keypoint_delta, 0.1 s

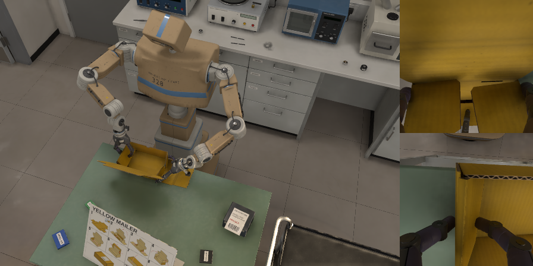R -380 1600 1078, 7 98 -21, 95 -13 -29, 23, tips 0 -21 145, 0 18 145. L -180 1629 1010, -71 66 23, -31 0 -95, 126, tips 0 80 143, 0 -80 142. Base. Camera 2506, 1 79 61, 100 -1 0

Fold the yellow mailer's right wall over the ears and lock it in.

R501501500515498496486502505t500508498i500493498 L499500501499500499500501499t500503498i500497498
